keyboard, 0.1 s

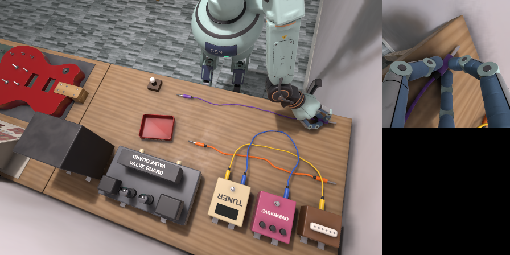R 385 792 320, 73 65 -20, 9 -38 -92, 11, tips 0 -14 145, 10 6 144, -13 8 145. Base. Camera 811, -11 93 36, 99 12 0

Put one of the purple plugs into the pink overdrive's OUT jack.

> a2 r9 s1 x3 thumb 0 -2 1 index 3 2 1 middle -3 2 2
